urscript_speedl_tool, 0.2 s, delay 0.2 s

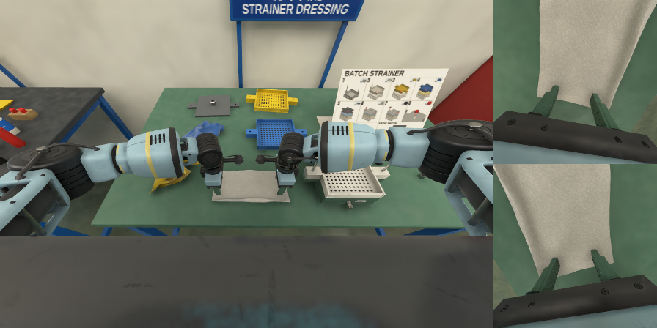R 126 558 304, -1 100 0, 0 0 100, 60. L -105 558 303, 1 100 1, 1 1 -100, 60. Base. Head 0 54. Camera 572, 0 81 58, 100 0 0

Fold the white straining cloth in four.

speedl(in_tool([0.001, -0.016, 0.000, 0.00, 0.00, 0.00]), a=5) # right
rq_move(116) # right
speedl(in_tool([-0.001, 0.020, 0.000, 0.00, 0.00, 0.00]), a=5) # left
rq_move(117) # left
set_base([0.000, 0.000, 0.00])
set_head([0.00, 0.00])
